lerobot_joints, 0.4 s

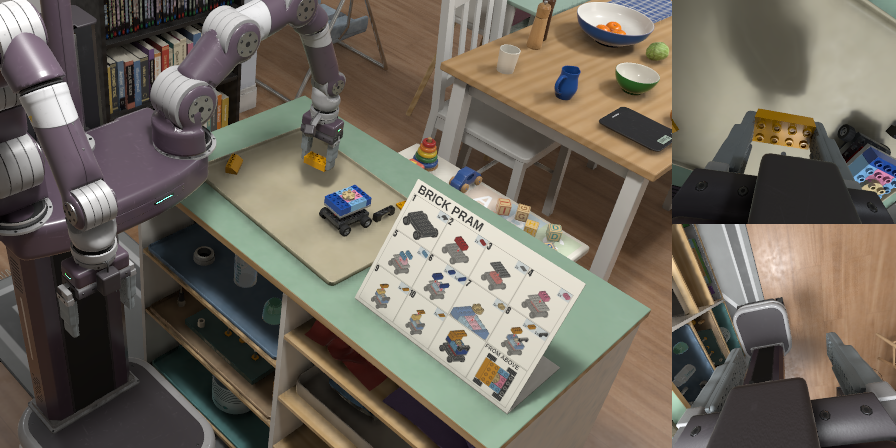R joints 1 -2 28 117 -2 37 0, 347 -219 267, 0 0 -100, 0 -100 0, 94. L joints 90 49 18 90 -2 24 15, 55 588 92, -2 0 -100, 98 22 -2, 62. Torso joints 779. Base. Camera 1258 -732 1283, -51 60 -61, 70 70 11
{"right_j1.pos": 1.4, "right_j2.pos": -1.7, "right_j3.pos": 27.9, "right_j4.pos": 117.0, "right_j5.pos": -1.7, "right_j6.pos": 36.5, "right_j7.pos": -0.1, "right_grip.pos": 100, "left_j1.pos": 90.2, "left_j2.pos": 49.0, "left_j3.pos": 17.8, "left_j4.pos": 89.8, "left_j5.pos": -2.4, "left_j6.pos": 24.3, "left_j7.pos": 14.5, "left_grip.pos": 66, "t1.pos": 778.6, "forward.pos": 0.0, "left.pos": 0.0, "turn_left.pos": 0.0}

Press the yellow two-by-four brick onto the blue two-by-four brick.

{"right_j1.pos": 1.5, "right_j2.pos": -2.9, "right_j3.pos": 30.6, "right_j4.pos": 115.4, "right_j5.pos": -1.6, "right_j6.pos": 36.6, "right_j7.pos": -0.2, "right_grip.pos": 100, "left_j1.pos": 77.0, "left_j2.pos": 42.6, "left_j3.pos": 16.8, "left_j4.pos": 100.2, "left_j5.pos": -1.2, "left_j6.pos": 22.0, "left_j7.pos": 15.2, "left_grip.pos": 56, "t1.pos": 781.2, "forward.pos": 0.1, "left.pos": -0.1, "turn_left.pos": 0.0}
